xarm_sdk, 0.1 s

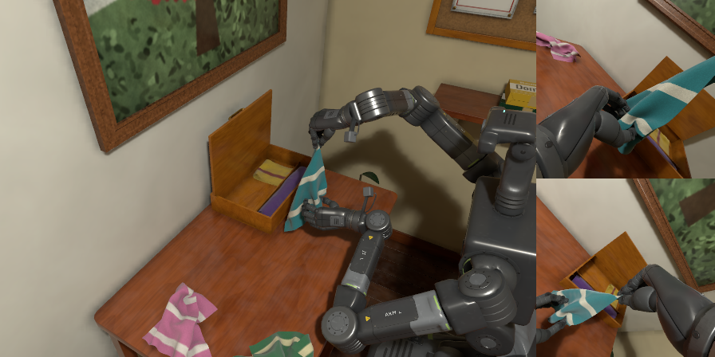R 560 -24 351, 19 -24 -95, 98 9 17, 0, tips 15 44 125, 23 53 126, 3 49 127, -13 47 122, -27 49 110. L 545 10 160, 74 -63 -25, -65 -76 1, 34, tips 15 -23 124, 21 -71 125, 4 -71 125, -12 -71 122, -27 -73 109. Camera 237 894 982, 37 -69 -62, -88 -47 0
right.set_servo_cartesian([560.1, -24.0, 351.1, 169.7, 14.9, 92.4])
right.set_gripper_position(0)
right.move_thumb(14.6, 43.8, 125.2)
right.move_index(22.9, 52.8, 126.4)
right.move_middle(3.2, 48.9, 126.7)
right.move_ring(-12.8, 46.6, 122.0)
right.move_little(-27.3, 49.2, 109.6)
left.set_servo_cartesian([544.6, 10.2, 159.6, 178.6, -75.8, -38.8])
left.set_gripper_position(297)
left.move_thumb(15.0, -22.7, 124.1)
left.move_index(21.2, -71.0, 125.2)
left.move_middle(3.9, -71.4, 125.1)
left.move_ring(-12.2, -71.4, 121.7)
left.move_little(-27.4, -73.1, 109.0)

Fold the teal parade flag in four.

right.set_servo_cartesian([559.9, -24.0, 351.1, 169.7, 14.9, 92.5])
right.set_gripper_position(4)
right.move_thumb(17.3, 68.9, 114.9)
right.move_index(19.7, 36.9, 120.1)
right.move_middle(4.6, 40.4, 122.4)
right.move_ring(-12.8, 46.5, 122.0)
right.move_little(-27.2, 49.2, 109.6)
left.set_servo_cartesian([544.6, 10.2, 159.8, 178.6, -75.8, -38.8])
left.set_gripper_position(296)
left.move_thumb(15.0, -22.8, 124.1)
left.move_index(21.3, -70.9, 125.3)
left.move_middle(4.0, -71.8, 125.2)
left.move_ring(-12.1, -71.6, 121.7)
left.move_little(-27.8, -73.1, 109.5)
